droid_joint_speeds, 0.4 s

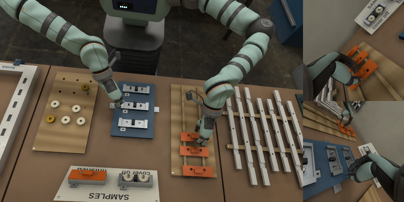R joints 119 52 -105 110 79 -46 77, 538 -25 70, 3 2 -100, 82 57 3, 2, tips 13 31 105, 20 46 105, 6 46 105. L joints 84 72 -72 95 83 -68 72, 634 282 49, 0 -1 -100, -100 -3 0, 26, tips 12 -20 104, 20 -58 105, 5 -59 106. Torso joints 177. Camera 816 52 677, -44 8 -90, -5 99 11

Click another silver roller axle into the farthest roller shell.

[0.03, -0.61, 0.06, -0.71, 0.29, 0.04, -0.17, 0.99, 0.000, 0.000, 0.000, -0.002, 0.003, 0.001, 0.000, 0.000, 0.000, 0.01, 0.00, 0.00, 0.01, 0.00, -0.01, 0.00, 0.67, 0.000, 0.000, 0.000, 0.000, 0.000, 0.000, 0.000, 0.000, 0.000, -0.002]
